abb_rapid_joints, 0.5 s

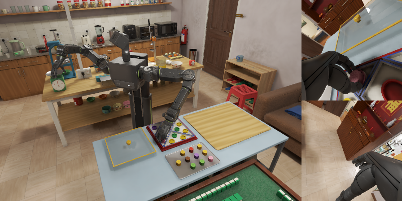R joints 52 117 -29 117 109 -69 13, 359 -440 400, 0 0 -100, 100 0 0, 81, tips 13 -10 103, 18 89 104, 3 90 105, -11 90 102, -24 88 86. L joints 70 101 -108 113 84 -17 -9, 354 442 40, 0 0 -100, -95 31 0, 29, tips 13 -17 105, 20 -59 105, 6 -58 106, -8 -35 50, -18 -34 45. Torso joints 731. Base. Camera 1255 842 934, -76 -40 -50, -45 89 -4
T_ROB_R: MoveAbsJ [52.4,117.1,-28.7,117.5,109.4,-68.8,13.3], vmax, fine, tool0;
T_ROB_R: g_MoveTo 80.6;
T_ROB_R: Set_thumb [12.5,-10.4,103.3];
T_ROB_R: Set_index [17.8,89.0,104.3];
T_ROB_R: Set_middle [3.3,89.6,105.3];
T_ROB_R: Set_ring [-10.6,89.9,102.2];
T_ROB_R: Set_little [-23.7,87.8,85.8];
T_ROB_L: MoveAbsJ [69.7,101.4,-108.1,112.9,84.1,-17.0,-8.9], vmax, fine, tool0;
T_ROB_L: g_MoveTo 28.6;
T_ROB_L: Set_thumb [13.2,-17.3,104.9];
T_ROB_L: Set_index [20.3,-59.1,105.1];
T_ROB_L: Set_middle [5.6,-57.9,105.5];
T_ROB_L: Set_ring [-8.2,-35.0,49.5];
T_ROB_L: Set_little [-17.8,-33.6,45.4];
Set_torso [731.2];
Set_base [0.0,0.0,0.0];

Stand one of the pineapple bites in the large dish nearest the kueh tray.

T_ROB_R: MoveAbsJ [52.3,117.1,-28.6,117.5,109.3,-68.8,13.4], vmax, fine, tool0;
T_ROB_L: MoveAbsJ [73.2,102.6,-105.8,106.3,104.6,-23.4,-29.7], vmax, fine, tool0;
T_ROB_L: g_MoveTo 52.2;
T_ROB_L: Set_thumb [13.1,-6.7,104.9];
T_ROB_L: Set_index [20.3,-71.9,105.1];
T_ROB_L: Set_middle [5.6,-72.0,105.3];
T_ROB_L: Set_ring [-8.2,-35.0,52.5];
T_ROB_L: Set_little [-17.0,-32.3,48.4];
Set_base [0.1,-0.1,0.0];
